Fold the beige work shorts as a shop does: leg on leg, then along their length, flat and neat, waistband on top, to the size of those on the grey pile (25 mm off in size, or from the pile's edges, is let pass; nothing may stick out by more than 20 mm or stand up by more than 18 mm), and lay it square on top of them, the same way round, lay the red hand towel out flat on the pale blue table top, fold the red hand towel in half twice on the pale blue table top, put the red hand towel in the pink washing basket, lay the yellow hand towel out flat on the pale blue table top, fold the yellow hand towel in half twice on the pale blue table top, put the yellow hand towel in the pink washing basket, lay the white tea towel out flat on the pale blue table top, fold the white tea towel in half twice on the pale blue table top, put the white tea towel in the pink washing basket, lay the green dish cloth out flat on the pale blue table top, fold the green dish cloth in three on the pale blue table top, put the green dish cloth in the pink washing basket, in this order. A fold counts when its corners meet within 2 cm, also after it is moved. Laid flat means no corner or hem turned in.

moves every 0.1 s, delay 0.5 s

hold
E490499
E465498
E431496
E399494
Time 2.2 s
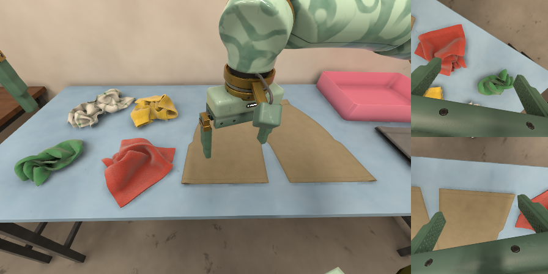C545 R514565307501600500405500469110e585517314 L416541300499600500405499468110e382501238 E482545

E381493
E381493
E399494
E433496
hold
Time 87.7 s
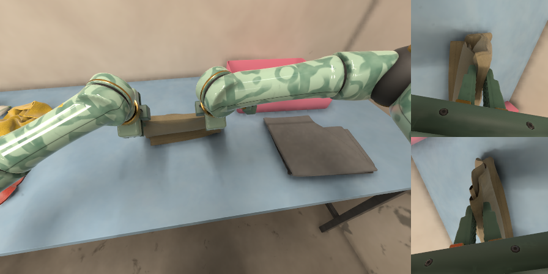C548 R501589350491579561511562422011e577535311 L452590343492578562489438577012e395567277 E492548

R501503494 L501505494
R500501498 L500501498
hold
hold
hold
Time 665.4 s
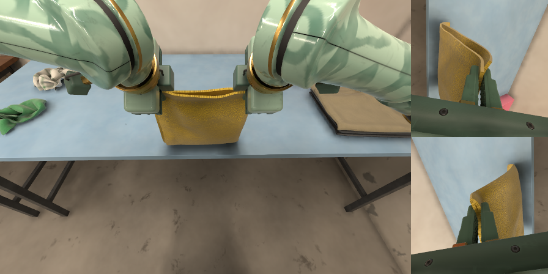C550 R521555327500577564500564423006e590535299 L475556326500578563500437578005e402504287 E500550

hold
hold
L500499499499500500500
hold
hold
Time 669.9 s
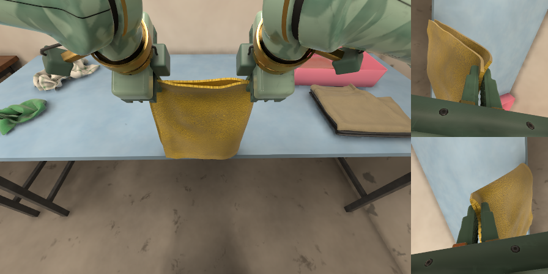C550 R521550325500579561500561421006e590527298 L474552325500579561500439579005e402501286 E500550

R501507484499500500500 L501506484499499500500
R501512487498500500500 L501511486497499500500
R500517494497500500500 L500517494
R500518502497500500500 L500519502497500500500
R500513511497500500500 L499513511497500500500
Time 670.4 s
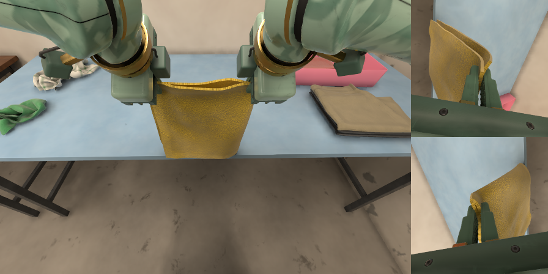C550 R522551322500579561501561421006e591526297 L475553322500579561500439579005e402500285 E500550

R500506518497500500500e498520503 L499506518496500500500
R500502524497500500500 L499502524497500500500
R500502527497500500500 L500501527497500500500
R500502527497500500500 L500501527497500500500
R500501525498500500500 L499501525497500500500
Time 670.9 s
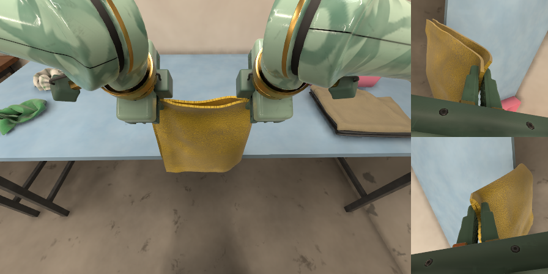C550 R522559322500582558501558418006e592531298 L475560321499582557499443582005e403503288 E500550

R500502523498500500500 L499501524498500500500
R500502523498500500500e491514503 L499502523498500500500
R500503523498500500500e489514503 L500503522498500500500
R500503522498500500500e489512503 L500504522497500499500
R500505521498500500500 L499505522
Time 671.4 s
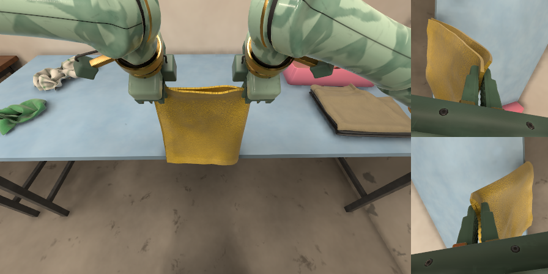C550 R522560335499585553501553415006e589539299 L475561335499585552499448585005e404509291 E500550

R500508521498500499500 L499508521498500500500
R500511521498500499500 L500510520498500500500
R500513519498500500500 L500512519497500500500
R500511515498500500500 L499511515
R500509510 L499509510499500500500
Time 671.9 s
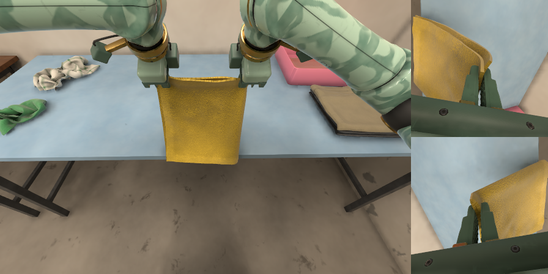C550 R521562348499587549501549413006e583546301 L475564347500588548499452588005e407514294 E500550

R500504504 L499504505
L500500501
R501499500
hold
hold
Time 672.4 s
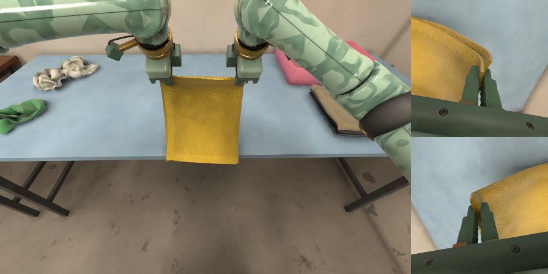C550 R521568357500589545501545411006e578551302 L474570356499589545499455589005e410520297 E500550

R500499499
hold
R500498499
hold
R500499499
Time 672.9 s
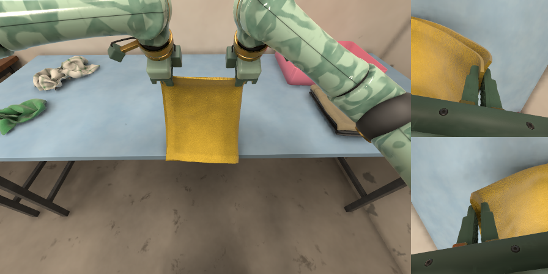C550 R521568358500589545501545411006e578552302 L475570357499589545499455589005e410520298 E500550

hold
L500499499
hold
hold
hold
R500499499503500500500 L500499499503500500500
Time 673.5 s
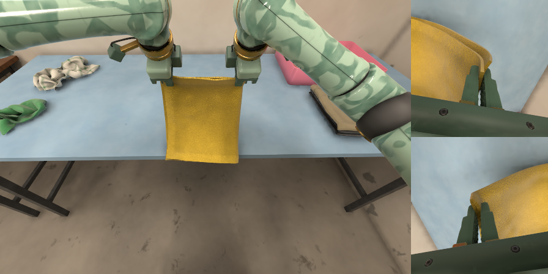C550 R521568357500589545501545411006e578551302 L475570357499589545499455589005e410520298 E500550

R500499499507500500500 L500499498507500500500
R500498498511500500500e506515495 L499499497511500501500
R500497499515500501500 L499499498514500501500
R500498500516500500500 L500499499516500500500
R501498500516501500500 L500499499517500500500
R500498501516501500500 L500500500517500501500
R500498501516500500500 L500500501517500501500
R500498502516500500500 L500499502517500500500
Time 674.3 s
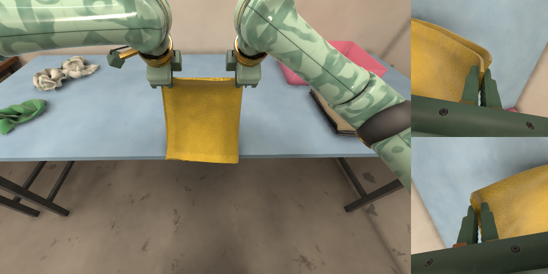C550 R521568357499581558501558419006e580557300 L475570356499582558500442582005e408521297 E500550

R500498503517500500500 L499499503516500500500
R500499504517500500500 L499500503516500501500
R501500505516500500500 L500501503517500501500
R501500506516500500500 L500501504517500500500
R500500506516500500500 L499500504516500500500
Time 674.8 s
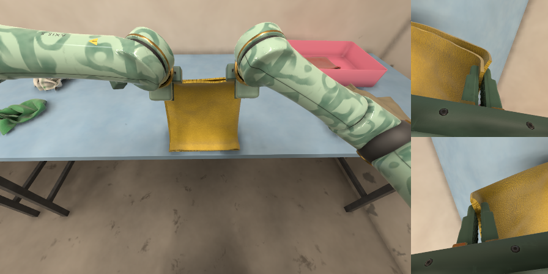C550 R521567358500561579500579439006e584564296 L475570356500561580500420561005e405525296 E500550

R500500505514500500500 L499500503514499501500
R500500503510500500500 L500500502510499501500
R501499502506500500500 L500499501506500500500
hold
R500499499
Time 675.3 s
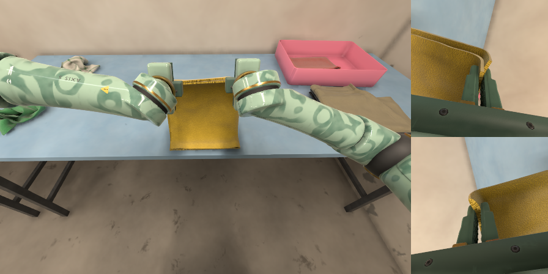C550 R521567361500535594500594465006e588569293 L475570359500535594500406535005e405532297 E500550

hold
hold
hold
hold
R501504500 L500504501
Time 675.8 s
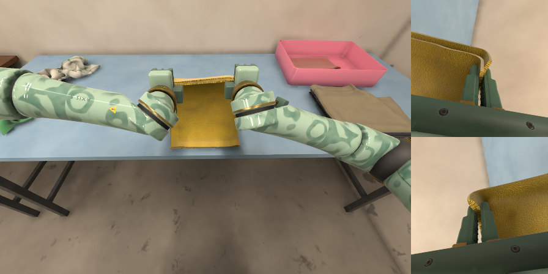C550 R521567362499526597500597474006e590570292 L475570359500526597500403526005e406535298 E500550

R501510499499500500500 L500510502500500500500e504503502
R501518499 L500517503e504506502
R500522499 L501520503499500500500
R500523499499500500500 L501522502
R500524498 L500523500
R500524497499500500500 L500523499499500500500
R500524495499500500500 L500522497e504511501
R500524492498500500500 L500522495498499500500e504510501
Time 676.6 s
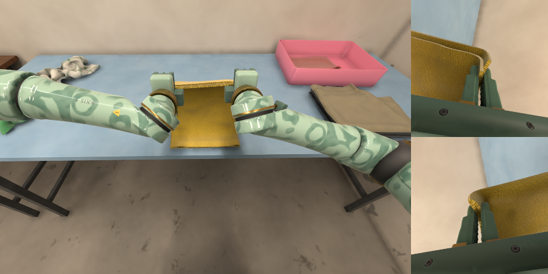C550 R521573362499527596500596473006e590572290 L475576360500527596500404527005e407538298 E500550

R500523491 L500522493e504511501
R500522490498500500500 L500522492499500500500
R500521489498500500500 L500521491499500500500
R500520487 L500520489498500500500
R500520486499500500500 L500520487
